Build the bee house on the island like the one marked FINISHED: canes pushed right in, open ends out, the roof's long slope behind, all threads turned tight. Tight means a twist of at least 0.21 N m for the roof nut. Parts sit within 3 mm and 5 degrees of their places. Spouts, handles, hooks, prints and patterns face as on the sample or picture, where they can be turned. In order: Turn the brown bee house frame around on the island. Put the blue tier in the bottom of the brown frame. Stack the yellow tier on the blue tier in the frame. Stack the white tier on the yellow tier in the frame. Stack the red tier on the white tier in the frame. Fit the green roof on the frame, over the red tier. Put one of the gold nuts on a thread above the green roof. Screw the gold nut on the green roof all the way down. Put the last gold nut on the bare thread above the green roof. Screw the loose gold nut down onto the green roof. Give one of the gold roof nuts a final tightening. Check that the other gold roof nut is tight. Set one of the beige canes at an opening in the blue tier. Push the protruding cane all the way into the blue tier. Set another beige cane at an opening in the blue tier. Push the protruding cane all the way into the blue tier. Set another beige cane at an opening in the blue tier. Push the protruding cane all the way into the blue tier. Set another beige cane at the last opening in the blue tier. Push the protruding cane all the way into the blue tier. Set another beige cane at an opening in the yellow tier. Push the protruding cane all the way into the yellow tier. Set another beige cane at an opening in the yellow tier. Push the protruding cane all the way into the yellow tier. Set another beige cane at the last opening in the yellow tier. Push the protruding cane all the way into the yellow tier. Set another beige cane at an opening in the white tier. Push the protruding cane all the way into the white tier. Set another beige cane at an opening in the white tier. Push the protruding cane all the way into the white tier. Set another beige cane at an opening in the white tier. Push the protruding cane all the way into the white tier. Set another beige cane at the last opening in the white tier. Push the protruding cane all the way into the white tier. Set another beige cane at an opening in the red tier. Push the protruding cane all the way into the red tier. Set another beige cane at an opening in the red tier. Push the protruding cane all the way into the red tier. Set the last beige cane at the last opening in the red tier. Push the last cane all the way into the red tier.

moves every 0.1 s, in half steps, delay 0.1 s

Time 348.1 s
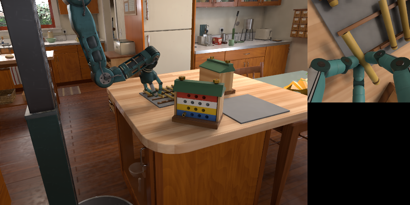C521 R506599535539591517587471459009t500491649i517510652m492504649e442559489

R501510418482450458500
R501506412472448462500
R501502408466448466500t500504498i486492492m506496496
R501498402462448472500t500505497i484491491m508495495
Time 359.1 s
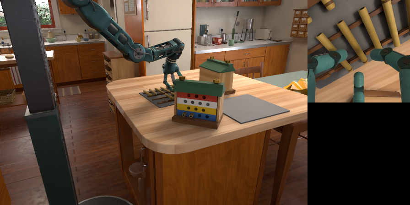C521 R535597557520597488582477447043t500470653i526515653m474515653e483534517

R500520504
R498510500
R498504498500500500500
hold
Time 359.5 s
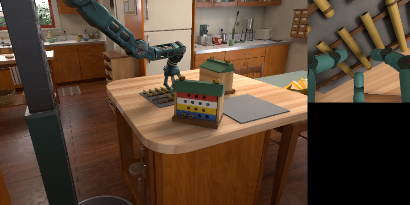C521 R534600557518598487581478446043t500470653i526515653m474515653e484533518

hold
R500516500t500503500i497498500m503498500
R500532498t500505500i495497500m505497500
R500530498t500505500m505497500
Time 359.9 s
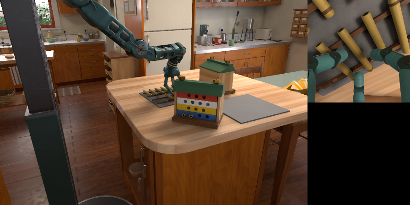C521 R534604557518598487581478446039t500472653i524514653m476514653e484532518

R500520500t500501499i499499499m502499499
R500510500t500507497i491495496m509495496
R500504500t500502500i498499500m501499500
Rt500505498i493496497m508496497
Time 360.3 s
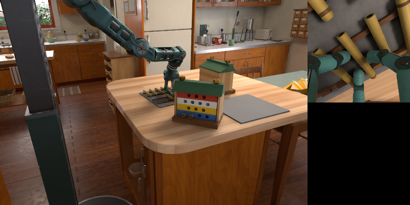C521 R534607557518598487581478446025t500478651i518510651m483510651e485531519

Rt500511496i486492493m514492493
Rt500500501i500500501m500500501
R498500500t500503503i505503503m495503503
Rt500502502i503502502m496503503
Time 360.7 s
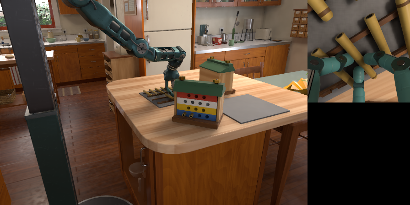C521 R534606557518598487581478446021t500481652i517510651m486508651e485532519

R496500498t500504499i494496498m506497498
Rt500508496i486492494m514492494
R500500500t500501501i501501501m500500501
Rt500499501i500500501m497502502
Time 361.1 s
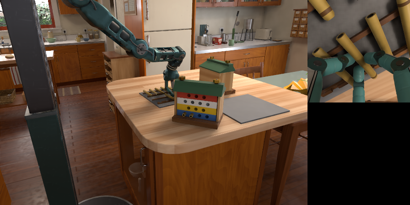C521 R534606557518598487581478446014t500485651i516510652m490506650e484532518

Rt500503498i494496497m502499499
Rt500508495i486492493m510494494
Rt500509495
Rt500506497i489494494m505497497
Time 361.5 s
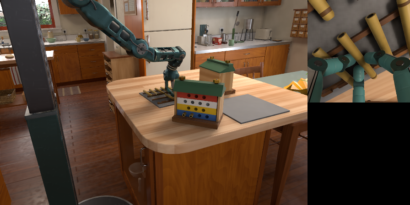C521 R534606557518598487581478446012t500487650i517510652m491505649e484532519

Rt500504499i488493494
hold
R500498500t500504498i487492493m505498498
R500496500
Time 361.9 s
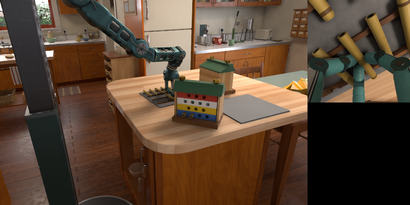C521 R534606557518598487581478446012t500488650i517510652m491505649e484532519

R500492500
R498486500t500505498i486491492m506498497
R498484498m506498497
R500484500i485491492m506498497
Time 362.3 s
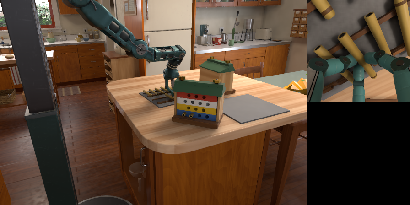C521 R534604557518598487581478446011t500488650i517510652m491505650e484533518

R500476494502496498500t500505497i485491491m506498496
R496464486504492492500i484490491m507498496
R486468468506486484500t500506497i484490491m507498496
R477482446508476476500i483490490m508498496
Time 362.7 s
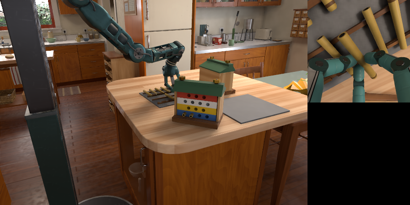C521 R533598554525597492583475450011t500488650i516509652m491505649e478540513

R467498422508466468500i484490490m508498496
R459508400506458462500i484490491m508498496
R453514389500452462500t501506497i484490491m508498496
R451516385494450466500t501506497i484490491m508498496
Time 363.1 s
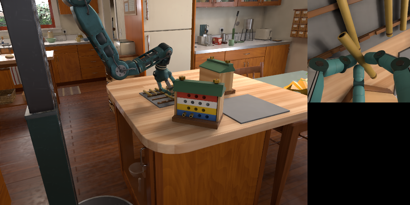C521 R525598534549587508585455474011t500488650i516509651m491505649e455556496

R449514387486450470500t501506497i484490491m508498496
R447512389480452476500t501506497i484490491m508499497
R449510389476452484500t501506497i484490491m508499497
R453508387470450490500t501506497i484490491m508499497
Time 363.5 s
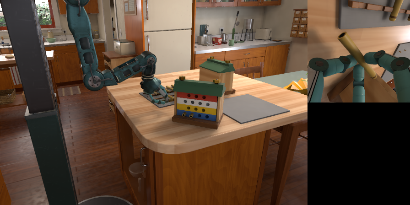C521 R514600510559579519578439512011t500488650i516509651m491505650e433560484

R463506386466448494500t501506497i484490490m508499496
R479504384464444502500t501506497i484490490m508499496
R503502386464442508500t501506497i484490490m508500496
R529502392464444512500t501506497i484490491m508500497
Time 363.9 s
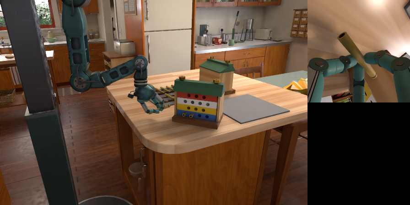C521 R509601486550583523563447556011t500488650i516509651m491505650e427560484

R553502397466444514500t501506497i484489491m508500497
R575502403470446514500t501506497i484489490m508500497
R591500411474448514500t501506497i483489490m508500497
R603500423478448514500t501506497i483489490m508500497
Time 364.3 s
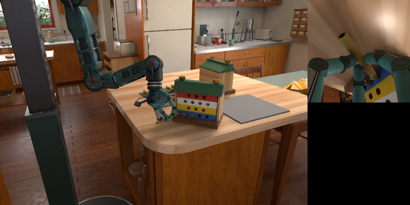C521 R522602465532592521537467587011t500488650i516509651m491505650e448558480

R605500441482448514500t501506497i483489490m507501497
R600500465484448512500t501506497i483489490m507501497
R586500489488452510500t501506497i483489490m507501497
R568498513492460508500t501506497i483489490m507501497
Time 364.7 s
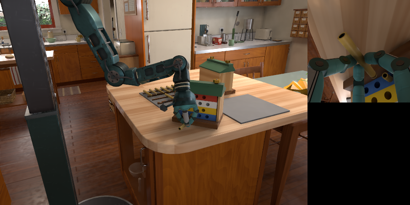C521 R542602456515597520504479598011t500488650i516509651m491505650e470550476

R548498523496472506500t501506497i483489489m507501497
R528498520498486502500t501506497i483489489m507501497
R512498512t501506497i483489489m507501497
R504498506t501506497i483489490m507501497
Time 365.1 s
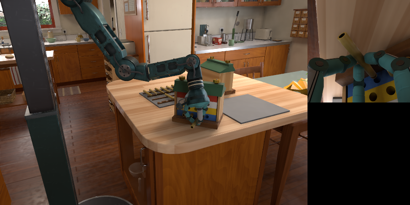C521 R549602460509598520492481598011t500488650i516509651m491505650e477547476

R502500502t501506497i483489490m507502498
Rt501506497i483489490m507502498
Rt501506497i483489490m507502498
Rt501505498i483489490m507502498
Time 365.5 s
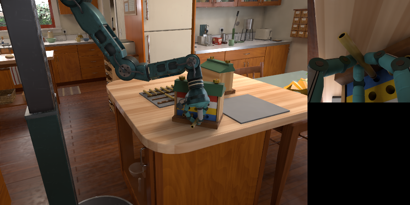C521 R549602461509598520492481598011t500488650i516509651m491505650e477547477

R500498504502500498500t501505498i483489490m507502498
R500498508504500498500t501505498i483489490m507502498
R504500514t501506497i483489490m507502498
R508500518t501506497i483489490m507502498
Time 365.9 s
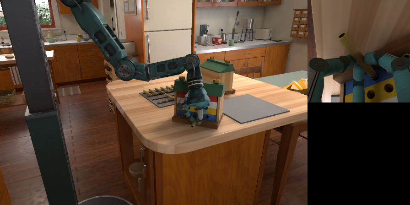C521 R549602462510597522492479597011t500488650i516509651m491505650e477547477

R510500518t501506497i483489490m507503498
R508500516t501506497i483489490m506503498
Rt501506497i483489489m506503498
Rt501506497i483489489m506503498
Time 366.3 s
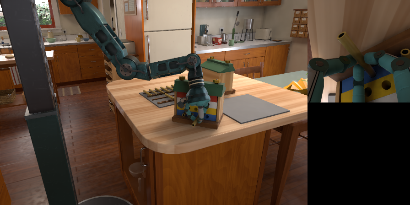C521 R550602465510597521492480598011t500488650i516509651m491505650e478546478

Rt501506497i483488489m506503498
Rt501506497i483488489m506503498
Rt501503498i490493495m503502499
Rt500501500i499499500m501500500
R502500502t500499500i501500500m499500500
Rt500498500i501501500m498501500
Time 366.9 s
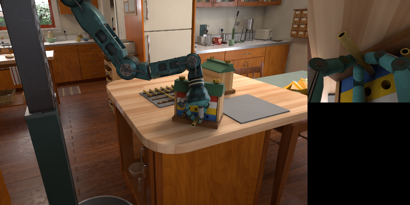C521 R550602465510597521492479598013t500487651i518510652m491505650e478546478

Rt500498500i501501499m497502500
Rt500497500i501501499
Rt500492501i506503500m491505502
Rt500491501i506504501m491505502
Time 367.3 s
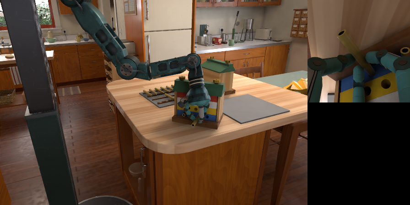C521 R551602465510597521492479597020t500483651i520512651m488507650e478546478

Rt500492501i505503501m489506502
Ri501501501m490506502
Rt500498501i498499500m491505502
R500500500i498499500m491505502
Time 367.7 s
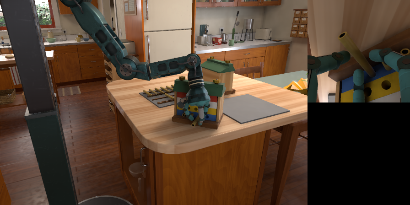C521 R550602465510597522492479597035t500475652i524514652m479512652e478546478

R494502484506498496500
R478508456516500490500
R465514432526500486500m501500500
R455516420532500486500m504498500
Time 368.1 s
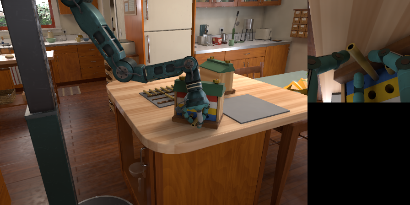C521 R546604457516593532490469594039t500475653i523513652m473516653e472549472

R457512424528500486500
R463510444520500488500m503498499
R468508472512500494500
R474502498
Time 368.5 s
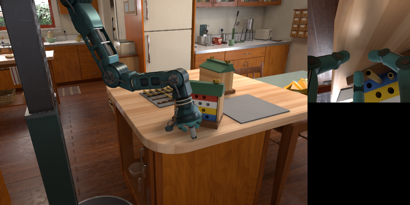C521 R538606445523585548487454588036t500475653i523513652m477513652e465551465

R482500510
R490500508
hold
hold
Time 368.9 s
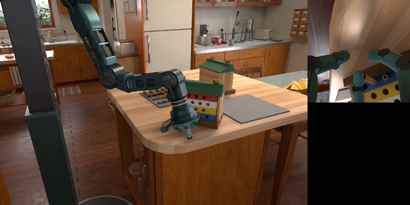C521 R536605446523585547487454588036t500475653i523513652m477513652e462552466

hold
hold
R504500510
R510498518
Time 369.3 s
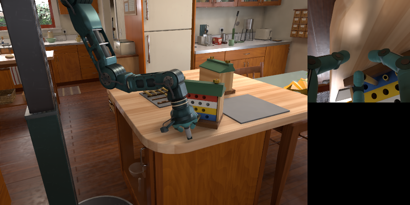C521 R536606447523585547487454588036t500475653i523513652m477513652e463552467

R514496522
R520494526
R526496544m496502502
R529498558
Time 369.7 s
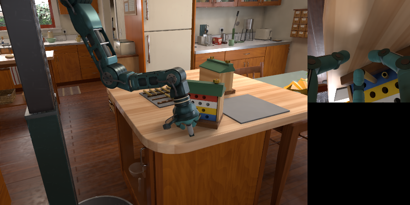C521 R540605452523585547487454588031t500475653i523513652m483510649e464552468

R533500566m492505504
R533500566m490506505
R523502552m488507505
R514502534m487507505
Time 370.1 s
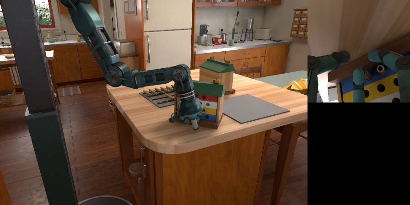C521 R545605464523585547488455588032t500475653i523513652m483510651e467551472

R508500518m487507504
R504500506m488507504
R498500486
R494498470m489506503
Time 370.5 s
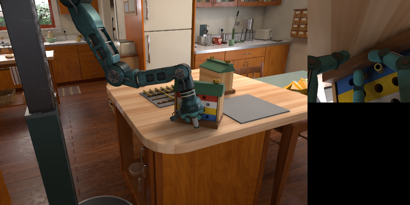C521 R546605464523585547487454588037t500475653i523513652m475514654e467551472

R496498466
R498498472m504498499
R498500484m507496498
Rm508495497
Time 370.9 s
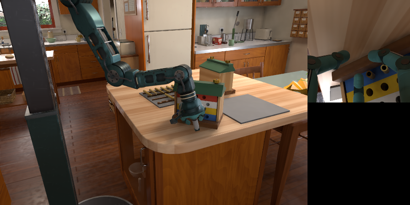C521 R545604458523585548487454588039t500475653i523513652m473516654e468551470

Rm505497498
hold
R498498498t500497500i502501500m499501500
R492498490500502500500t500496500i503502500m497502500
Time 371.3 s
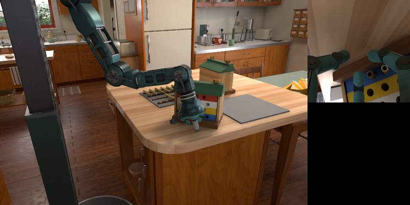C521 R545604458523585547487454588036t500474653i523513652m477513652e468551470

R482498484502506500500t500496500
R466494494502514502500
R452490513504524504500
R436488545506536506500
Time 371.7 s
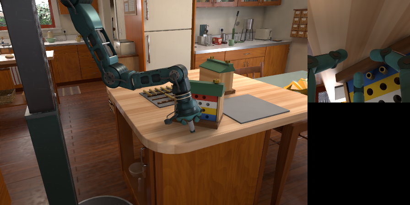C521 R538603457527584546497453588043t500470653i526515652m474515653e461554471

R423488571510546508500
R415490585514552508500
R417494591516554508500
R423498597520554508500
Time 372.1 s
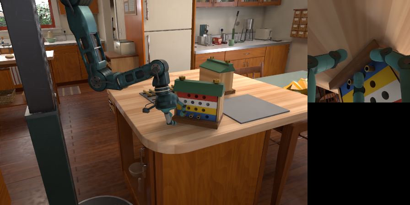C521 R521601474539582541532446578043t500470653i526515652m474515653e442559481

R433500603522554508500
R449500611524554508500
R461502618526552508500
R473502622526550510500
